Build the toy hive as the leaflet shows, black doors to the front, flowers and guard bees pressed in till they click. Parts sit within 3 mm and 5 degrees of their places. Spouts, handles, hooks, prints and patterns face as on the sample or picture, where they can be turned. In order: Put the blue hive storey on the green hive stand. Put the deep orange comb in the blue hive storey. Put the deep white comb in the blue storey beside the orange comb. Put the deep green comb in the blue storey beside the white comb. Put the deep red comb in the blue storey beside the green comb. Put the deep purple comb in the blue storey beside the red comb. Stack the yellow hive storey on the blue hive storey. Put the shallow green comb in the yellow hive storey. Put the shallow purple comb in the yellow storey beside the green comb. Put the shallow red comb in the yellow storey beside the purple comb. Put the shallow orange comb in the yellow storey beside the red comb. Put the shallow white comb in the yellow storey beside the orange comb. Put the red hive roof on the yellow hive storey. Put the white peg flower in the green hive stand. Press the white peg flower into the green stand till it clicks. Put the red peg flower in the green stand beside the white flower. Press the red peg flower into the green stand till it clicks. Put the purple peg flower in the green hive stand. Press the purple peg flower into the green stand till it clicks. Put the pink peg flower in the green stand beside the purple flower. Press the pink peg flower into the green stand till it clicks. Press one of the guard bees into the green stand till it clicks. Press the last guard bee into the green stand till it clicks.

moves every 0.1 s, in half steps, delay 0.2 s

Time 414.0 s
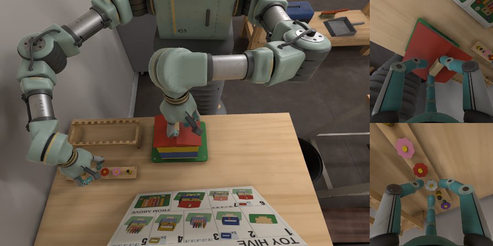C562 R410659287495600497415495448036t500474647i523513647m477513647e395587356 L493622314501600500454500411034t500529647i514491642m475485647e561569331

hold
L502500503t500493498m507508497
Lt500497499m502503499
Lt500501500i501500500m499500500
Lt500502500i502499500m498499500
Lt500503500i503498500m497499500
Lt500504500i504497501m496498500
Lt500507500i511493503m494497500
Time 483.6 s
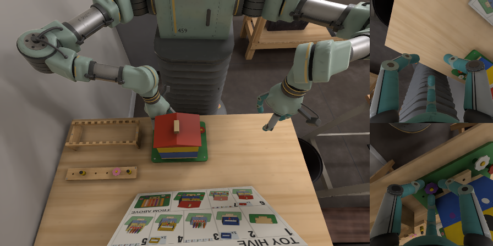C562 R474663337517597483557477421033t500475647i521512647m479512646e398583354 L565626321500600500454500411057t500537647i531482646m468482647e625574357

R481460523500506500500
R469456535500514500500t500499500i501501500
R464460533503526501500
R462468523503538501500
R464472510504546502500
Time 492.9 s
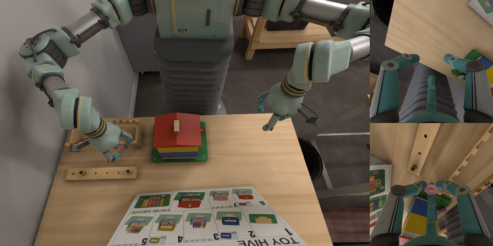C562 R440644305509600497505503600024t500480647i517510647m481511646e390591361 L565626321500600500454500411057t500537647i531482646m468482647e625574357

R559470630503512489500
R563488628503512489500
R564508618501514490500
R560544576501514490500
R553578526500514488500
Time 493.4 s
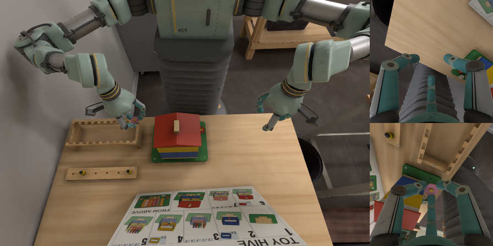C562 R451636327515599496512502599024t500480647i517510647m481511646e384591367 L565626321500600500454500411057t500537647i531482646m468482647e625574357

R542596484500512488500
R531596463501510490500
R519580461
R511564468
R506548475499502498500
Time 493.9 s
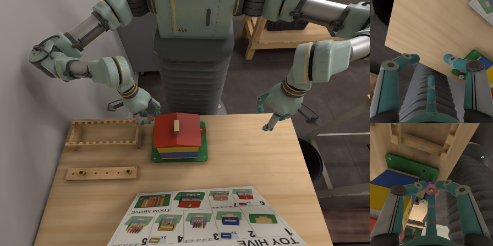C562 R462649335522597495522500598024t500480647i517510647m481511646e386603367 L565626321501600500454500411057t500537647i531482646m468482647e625574357

R506538483
R503524489
hold
hold
hold
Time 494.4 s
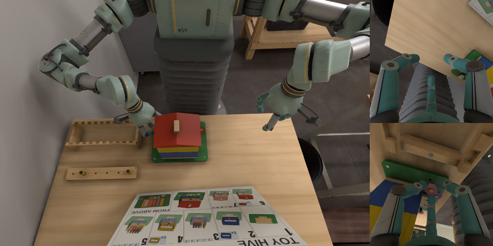C562 R464660330523597495524500597024t500480647i517510647m481511646e388610366 L565626321501600500454500411057t500537647i531482646m468482647e625574357

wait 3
R501496502
hold
hold
R502500499
R502502499
R501506497
R501506497
R502506499
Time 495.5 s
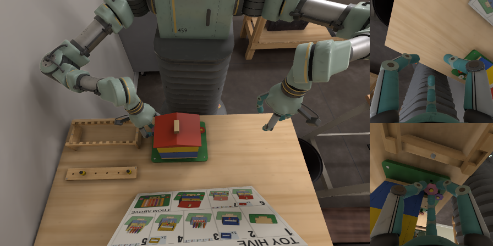C562 R464660329523597494524500597024t500480647i517510647m481511646e389610366 L565626321501600500454500411057t500537647i531482646m468482647e625574357

hold
R501504502498500501500
R499504503
R499504503
hold
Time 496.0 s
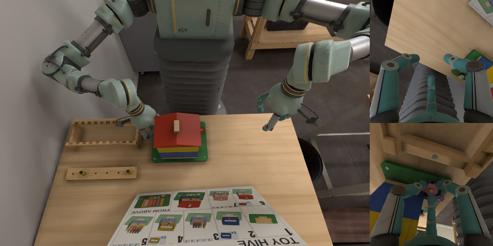C562 R464662329523597494524500597024t500480647i517510647m481511646e389611366 L565626321501600500454500411057t500537647i531482646m468482647e625574357

hold
R501500502
hold
hold
R499496503
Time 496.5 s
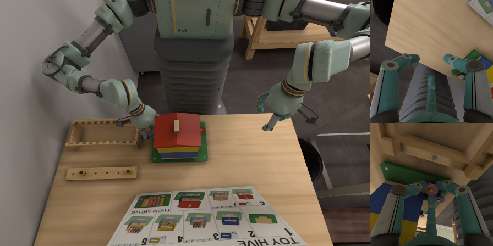C562 R464662329523597494524501597024t500480647i517510647m482511646e389611366 L565626321501600500454500411057t500537647i531482646m468482647e625574357

R499494503
R499490503
R501488502
hold
hold
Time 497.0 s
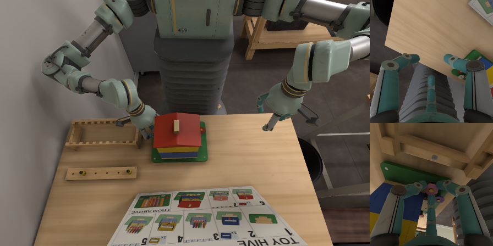C562 R464662329523597494524500597024t500480647i517510646m482511646e389611366 L565626321501600500454500411057t500537647i531482646m468482647e625574357

hold
hold
R498500501
R498502501
Rt500504498m503498499
R498504501
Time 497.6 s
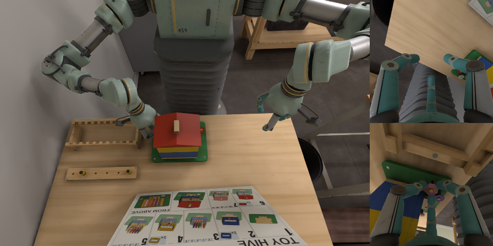C562 R465661329523597494524500597024t500480647i517510646m482511646e389610365 L565626321501600500454500411057t500537647i531482646m468482647e625574357

hold
R499504503
R499504503
hold
R501502502
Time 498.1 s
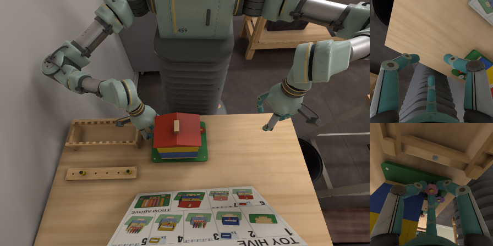C562 R464662328523597494524501597024t500481646i517510646m481511646e389611366 L565626321501600500454500411057t500537647i531482646m468482647e625574357

hold
hold
hold
Rt500506498i493496497m507496498
R501500502t500507497i491495496m509495496
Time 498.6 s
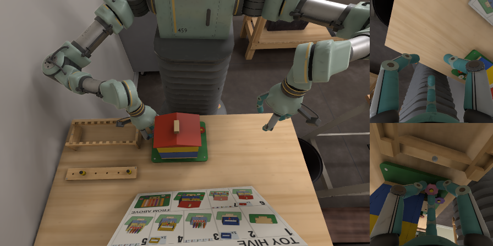C562 R464663328523597494524500597024t500481646i517510646m481511646e390611366 L565626321501600500454500411057t500537647i531482646m468482647e625574357

Rt500502499i497498499m503498499
Rt500499500i501500500m499500500
R499500503t500497500i502501500m498501500
Rt500496500i504502500m497502500
hold
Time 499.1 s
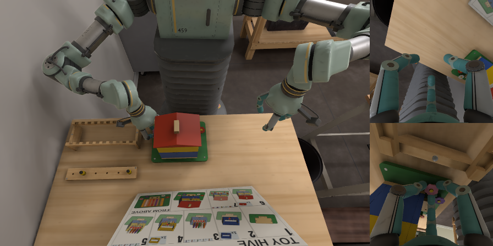C562 R465663328523597494524501597026t500480646i517510647m480511647e390612366 L565626321500600500454500411057t500537647i531482646m468482647e625574357

hold
hold
R501496502t500499500i501501500m501499500
R501486502499500498500
R501476502500500496500t500499500i501500500
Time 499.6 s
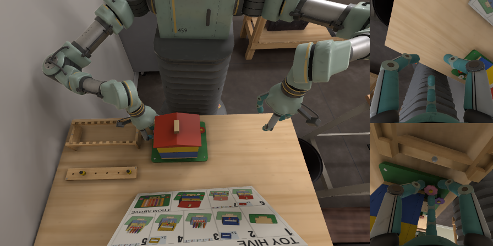C562 R464664329523597494524501597032t500477646i521512646m478513647e390612366 L565626321501600500454500411057t500537647i531482646m468482647e625574357

R504472502498500492500
R507476503497500490500
R507486503498500492500
hold
hold
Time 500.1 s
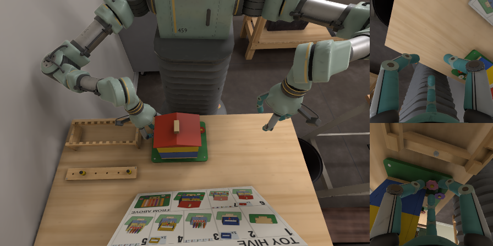C562 R465660329527596493524501597033t500476646i521512647m479512647e389611366 L565626321500600500454500411057t500537647i531482646m468482647e625574357

Rt500503500i497498500m504498500
Rt500504500i496498500
Rt500504500i496498500m505497500
Rt500504500i496498500m505497500
Rt500504500i496498500m505497500
Rt500504500i496498500m505497500
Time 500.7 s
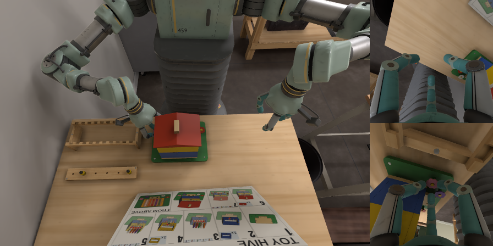C562 R466660329528596493524500597026t500479646i518511647m482510647e388611367 L565626321500600500454500411057t500537647i531482646m468482647e625574357

Rt500504500i496497500m505497500
Rt500504500i496497500m505497500
Rt500504501i496497500m505497500
Rt500504501i495498500m505497500
Rt500505500i495498500m505497499
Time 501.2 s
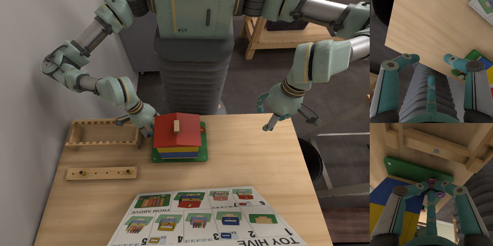C562 R466660329528596493524500597012t500485646i513507647m489506647e388611367 L565626321501600500454500411057t500537647i531482646m468482647e625574357

Rt500506500i495498500m505497500
Rt500506500i495497500
R499500503t500506500i495497500
R499504503t500505497i493496496m507496496
R499508503t500505497i494496496m506496496
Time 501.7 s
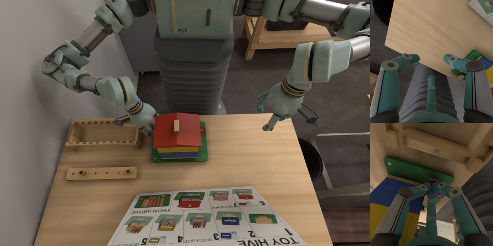C562 R466660329528596493524500597001t500491647i508505647m494503648e388611367 L565626321501600500454500411057t500537647i531482646m468482647e625574357

R500510500t500506497i492495496m509494496
R500512500m509495496
R500514500i493496497
R501516502
R503518501t500506497i495496497m508495495
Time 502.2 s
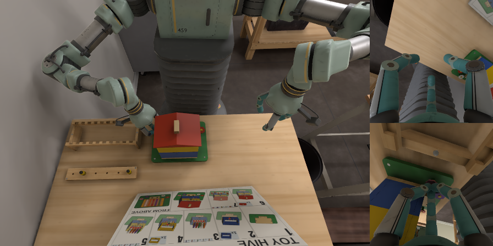C562 R465660329528596493524501597000t500492648i506504647m494503649e388612367 L565626322501600500454500411057t500537647i531482646m468482647e625574357

R503518501t500508496i492494495m512493493
Rt500508496i491494495
R503510501
R503504501
R503496501
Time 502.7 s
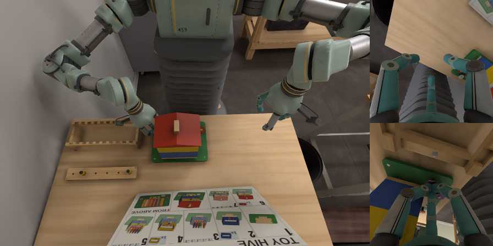C562 R465661329528596492524501597000t500493647i506505647m494503649e388612367 L565626322501600500454500411057t500537647i531482646m468482647e624574357

R503490501
R503488501t500501498i497497498m505497496
R503490501t500490499i507503499m493504498
Rt500485499i514508499m485508498
Rt500484500i514509500m485509499
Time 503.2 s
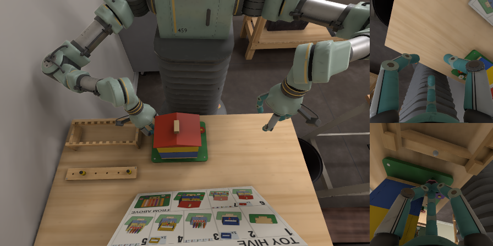C562 R465660329528596493524500597000t500493647i507504647m495503649e388612367 L565626321501600500454500411057t500537647i531482646m468482647e624574357

Rm488507500
hold
Ri502501500
L499498503
hold
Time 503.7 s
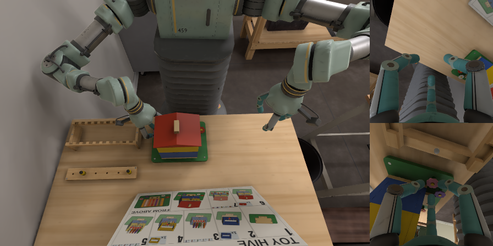C562 R466660329528596493524500597031t500476647i520512647m480512647e388611367 L565626321500600500454500411057t500537647i531482646m468482647e625574357

hold
R499502503
R499506503
R499514503
R499518503
R499520503
R499516503
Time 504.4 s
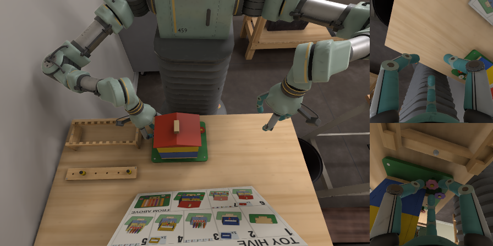C562 R466661329528596493524500597034t500475647i521513647m478512647e388612367 L565626321501600500454500411057t500537647i531482646m468482647e625574357

R499510503
hold
hold
Rt500505500i496498500m504498500
Rt500506500i496497500
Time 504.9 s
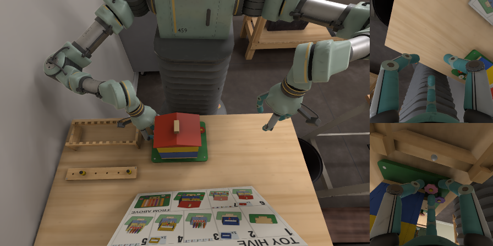C562 R466664329528596493524500597034t500475647i521513647m478512647e388614368 L565626321501600500454500411057t500537647i531482646m468482647e625574357

Rt500506500i496497500m504498500
Rt500506500i495497500m504497500
Rt500500499i495497500m504497500
Rt500503499i498499499m502499499
hold
hold
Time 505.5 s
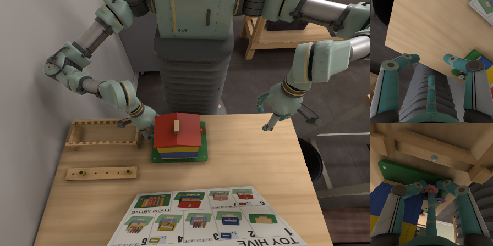C562 R466664329528596493524500597024t500479647i517509648m482510647e388614368 L565626321501600500454500411057t500537647i531482646m468482647e625574357

hold
R499496503
R499494503
R499492503
hold
R501492502
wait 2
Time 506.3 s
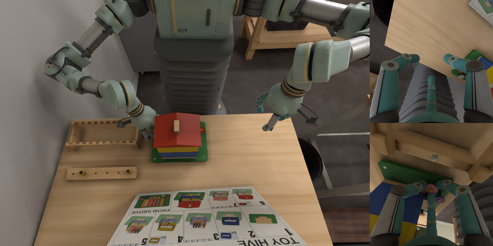C562 R465664329528596493524500597024t500480647i517510647m482510647e388614368 L565626321501600500454500411057t500537647i531482646m468482647e625574357

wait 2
Rt500501499i499499499
Rt500499500i499500500m499500500
Rt500498500i501501500m498501500
Rt500497500i502501500m497502500
Rt500496500i504502500m496503500
Rt500496500m497502500
Ri502501500
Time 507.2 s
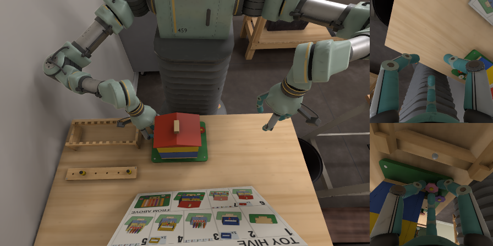C562 R466663329528596493524500597027t500478647i519511647m482511646e388613368 L565626322501600500454500411057t500537647i531482646m468482647e625574357

hold
R498490504t500500499
R494478506
R488456512500498500500t500506499i495497499m503498500
R477436521500496500500
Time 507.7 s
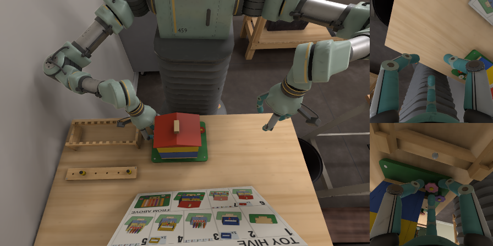C562 R466663329528596493524500597034t500474647i522513647m479513646e388613367 L565626321501600500454500411057t500537647i531482646m468482647e625574357

R473428521500486500500t500505500
R474436511500472500500t500501500m501499500
R479452496500460500500m501499500
R482466485501452502500t500501500
R484476477501450502500
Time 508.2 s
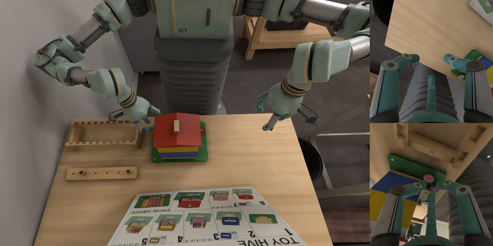C562 R462652331528596494518501598025t500480646i517510646m482511646e385607369 L565626322501600500454500411057t500537647i531482646m468482647e625574357

R486484473501448502500
R486490469501448502500m501500500
R485496467501448502500
R486498464499448503500
R487500466500448504500
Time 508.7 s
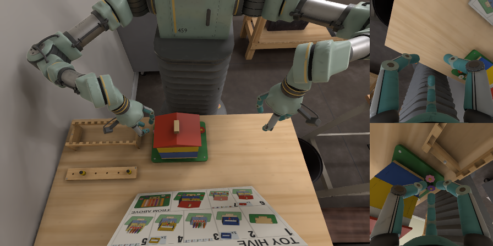C562 R458648326527596506481499598023t500481646i517510646m483510646e386600366 L565626321501600500454500411057t500537647i531482646m468482647e625574357

R487500466500450504500
R488500465500450504500
R486500464500450504500
R486500464498448504500
R487498466499448505500
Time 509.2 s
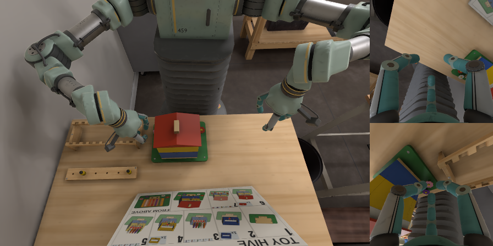C562 R456648319521597515448498586023t500481646i517510646m483510646e392595360 L565626321501600500454500411057t500537647i531482646m468482647e625574357

R487498466497448507500
R487498466497448507500
R487500466497448507500
R487500466497450507500
R487500466495450508500
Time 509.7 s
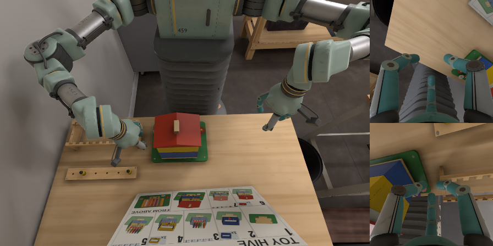C562 R453649312511597520422496562023t500481646i517510646m483510646e399589354 L565626321501600500454500411057t500537647i531482646m468482647e625574357

R487500466495450508500
R488500468493448509500
R486502469493448509500
R487504471491450508500
R487506471491450508500
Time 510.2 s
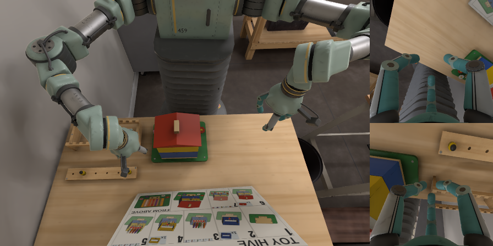C562 R450649306501598520407494535023t500481646i517510646m483510646e406584349 L565626321501600500454500411057t500537647i531482646m468482647e625574357

R487508471488450507500
R487508471488450507500
R487508471487452505500
R485510472487452505500
R485510472487450505500
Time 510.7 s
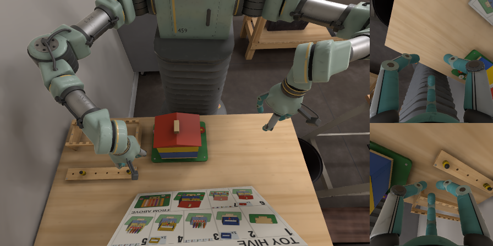C562 R447651298489599511401489499023t500481646i517510646m483510646e410581347 L565626321500600500454500411057t500537647i531482646m468482647e625574357

R485510472488450507500
R485508472488450507500
R486510473488452507500
R487512475487454505500
R488518479489462504500
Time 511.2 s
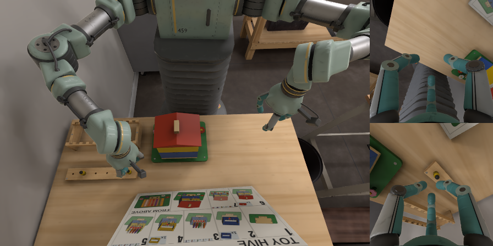C562 R444653292483599498407484467023t500481646i517510646m483510646e410581347 L565626321500600500454500411057t500537647i531482646m468482647e625574357

R492526486
R496528493497486502500
hold
hold
R499500503
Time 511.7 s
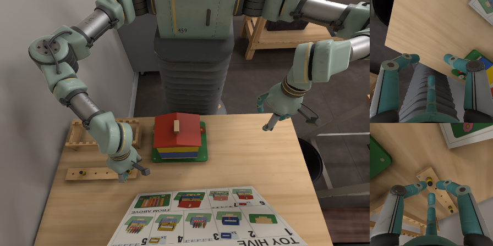C562 R443658288482598489416479450023t500481646i517510646m483510646e409583347 L565626321500600500454500411057t500537647i531482646m468482647e625574357

hold
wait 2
R499504503
R499510503
R499518503
R499524503
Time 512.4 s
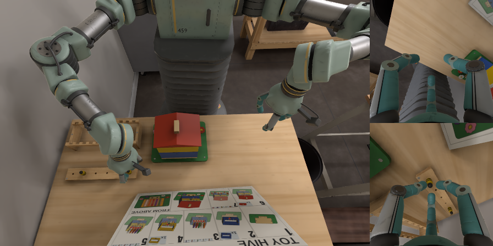C562 R443659288482598489417479449023t500481646i517510646m483510646e409583347 L565626321500600500454500411057t500537647i531482646m468482647e625574357

R499524503
R499520503
R499512503
R500506504502502499500
hold
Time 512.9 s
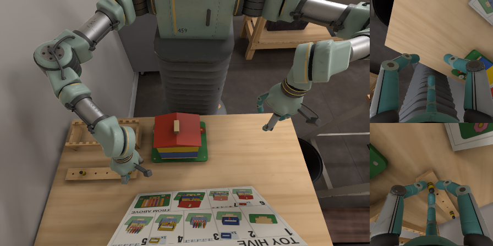C562 R443663288482598489417479449023t500481646i517510646m483510646e410586347 L565626321500600500454500411057t500537647i531482646m468482647e625574357

Rt500504500i497498500m502498500
R499498503500500500500m503498500
Rt500505500i496498500
Rt500505500i496498500m503498500
Rt500505500i496498500m503498500
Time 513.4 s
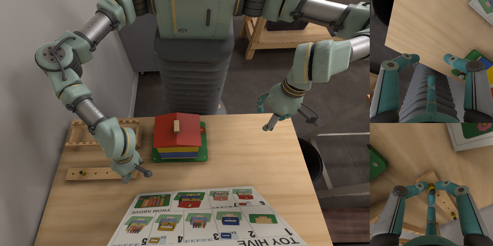C562 R443665288482598490416479450017t500484646i515509646m485509646e410587347 L565626321500600500454500411057t500537647i531482646m468482647e625574357

Rt500499500i498499500m504498500
Rt500502499i498498499m502499499
Rt500505497i494496496m505497497
Rt500505498i495497497m503498498
Rt500504498i496498498
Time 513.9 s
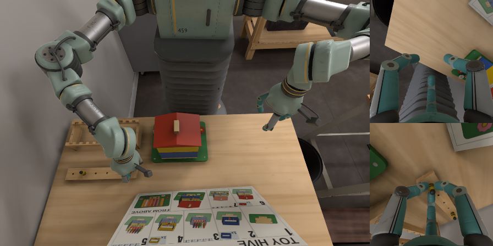C562 R443664288482598489416479449014t500486647i513508647m487508647e410587347 L565626321500600500454500411057t500537647i531482646m468482647e625574357

hold
hold
R499494503
R498482504e499502498
R499464505500498500500
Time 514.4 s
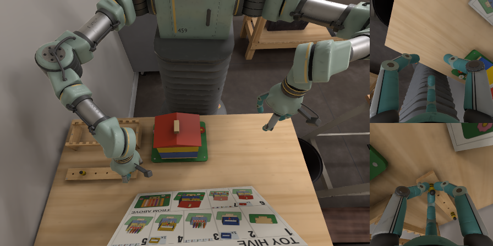C562 R443665288482598489416479449012t500487646i513507646m487507646e410587347 L565626321500600500454500411057t500537647i531482646m468482647e625574357

R499436522498492501500
R501410541498484501500m504498498
R504396570498474501500
R505392590498468501500
R507396605498462501500
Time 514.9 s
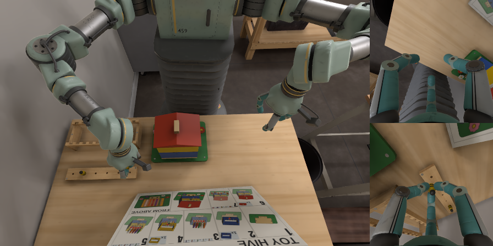C562 R443655291482598488419479445012t500487646i513507646m487507646e407583348 L565626321500600500454500411057t500537647i531482646m468482647e625574357

R511404615498460504500i495497498m505498498
R519424624498458504500
R528446632498456504500
R537472639498456504500
R544492639498456504500
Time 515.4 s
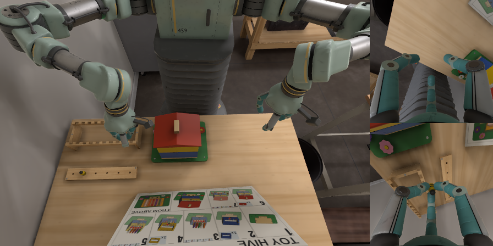C562 R445636312485597481436476427012t500487646i513507647m487508646e396568358 L565626322500600500454500411057t500537647i531482646m468482647e625574357

R560512632497456502500
R578526614497454502500
R599540580497454502500
R615550548497454502500
R626556520497456499500
